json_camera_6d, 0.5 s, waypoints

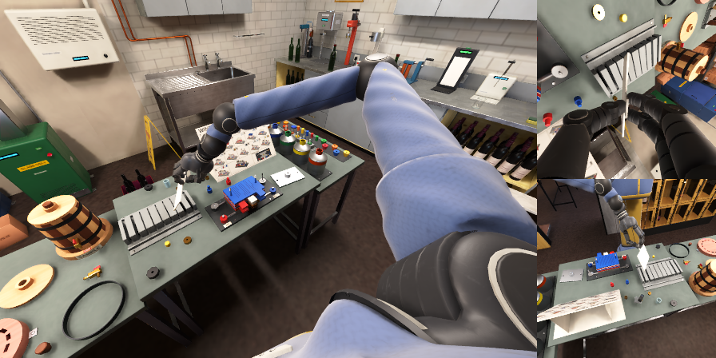R -335 -1 790, -62 42 66, -78 -25 -57, 0, tips 0 -10 176, 15 9 177, -15 9 178. Base. Camera 779, 0 -74 -67
{"arm": {"position": [-0.335, -0.001, 0.790], "rotation": [0.072, 0.872, -0.485, -0.781, -0.253, -0.572], "gripper": 0.000, "thumb": [0.000, -0.010, 0.176], "index": [0.015, 0.009, 0.177], "middle": [-0.015, 0.009, 0.178]}, "base": [0.000, 0.000, 0.000]}

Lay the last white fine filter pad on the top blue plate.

{"arm": {"position": [-0.211, 0.003, 0.806], "rotation": [-0.388, 0.798, -0.461, -0.473, -0.602, -0.644], "gripper": 0.000, "thumb": [0.000, 0.017, 0.159], "index": [0.015, -0.014, 0.166], "middle": [-0.015, -0.015, 0.166]}, "base": [0.000, 0.000, 0.000]}
